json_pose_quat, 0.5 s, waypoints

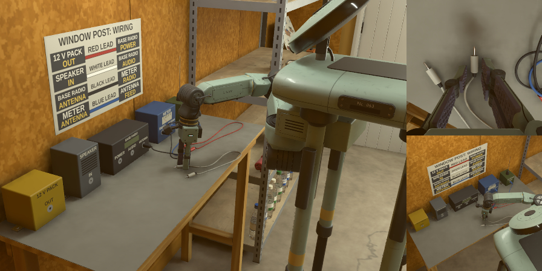R 574 40 871, 5 6 -100, 74 -68 0, 24. Base. Camera -191 1105 1531, 50 -77 -39, -83 -55 3
{"arm": {"position": [0.574, 0.040, 0.871], "rotation": [0.017, -0.915, -0.402, -0.036], "gripper": 0.024}, "base": [0.000, 0.000, 0.000]}

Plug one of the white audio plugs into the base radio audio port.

{"arm": {"rotation": [0.017, -0.914, -0.402, -0.038], "gripper": 0.000}}
